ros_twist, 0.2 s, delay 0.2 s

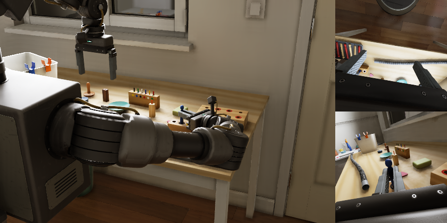R 737 -148 89, 38 93 -6, 93 -38 0, 11. L 456 26 312, 0 0 -100, 0 100 0, 110. Camera -483 -691 699, 82 41 -41, 44 -90 -1

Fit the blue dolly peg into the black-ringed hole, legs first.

right_twist: {linear: {x: 0.000, y: 0.000, z: 0.000}, angular: {x: 0.00, y: 0.00, z: 0.00}}
right_gripper: {position: 0.034}
left_twist: {linear: {x: 0.000, y: 0.000, z: 0.000}, angular: {x: 0.00, y: 0.00, z: 0.00}}
left_gripper: {position: 0.110}
